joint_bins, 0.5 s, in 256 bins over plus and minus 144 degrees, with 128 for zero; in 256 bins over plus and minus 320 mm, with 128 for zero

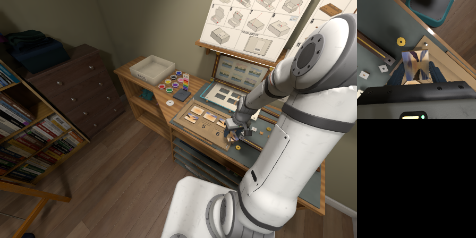R joints -2 20 130 -1 30 -23, 448 9 909, 0 -1 -100, -43 90 -1, 57. Torso joints 501. Base. Camera -4 173 1526, 59 19 -78, 30 -95 0

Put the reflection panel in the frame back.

115 136 116 128 132 107 109 128 128 128 128
